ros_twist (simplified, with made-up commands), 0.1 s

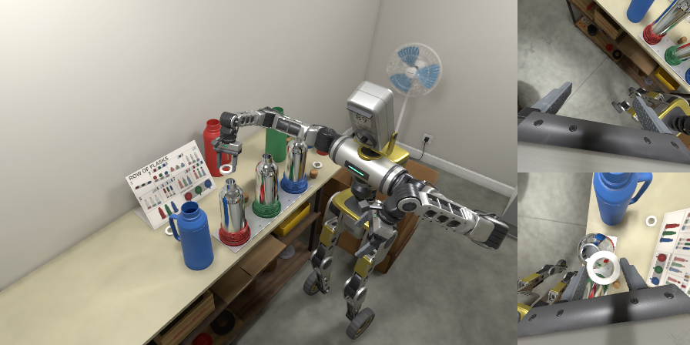R 468 -393 1181, 22 13 -97, 53 -85 0, 58. L 405 245 1279, 27 -32 -91, -77 -64 0, 110. Base. Camera 1065 584 2106, -48 -60 -64, -78 62 0

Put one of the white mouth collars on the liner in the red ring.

right_twist: {linear: {x: 0.002, y: 0.127, z: -0.039}, angular: {x: 0.01, y: 0.05, z: -0.40}}
right_gripper: {position: 0.048}
left_twist: {linear: {x: 0.000, y: 0.000, z: 0.000}, angular: {x: 0.00, y: 0.00, z: 0.00}}
left_gripper: {position: 0.110}
cmd_vel: {linear: {x: 0.000, y: 0.000}, angular: {z: 0.00}}
